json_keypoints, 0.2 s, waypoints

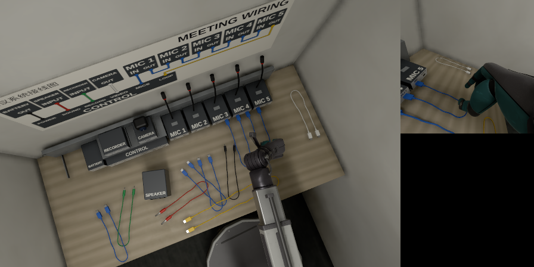R 656 -254 188, 29 -8 -95, -23 -97 2, 13, tips 15 25 122, 15 70 123, 7 36 87, -9 31 79, -18 32 71. Base. Camera 611 92 1404, 17 -7 -98, -42 -91 0
{"arm": {"points": [621.9, -244.0, 302.9, 659.9, -237.8, 188.1, 652.5, -269.7, 188.6], "thumb": [14.6, 25.1, 121.7], "index": [15.2, 69.8, 123.0], "middle": [6.5, 35.9, 87.0], "ring": [-9.0, 31.2, 78.7], "little": [-18.5, 32.1, 70.5]}, "base": [0.0, 0.0, 0.000]}

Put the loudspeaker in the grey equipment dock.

{"arm": {"points": [622.1, -243.4, 302.9, 660.1, -237.2, 188.1, 652.7, -269.2, 188.6], "thumb": [14.8, 25.3, 121.7], "index": [15.2, 69.7, 123.0], "middle": [6.5, 36.0, 87.1], "ring": [-9.1, 31.1, 78.2], "little": [-17.4, 32.4, 70.5]}, "base": [12.0, 42.0, 0.000]}
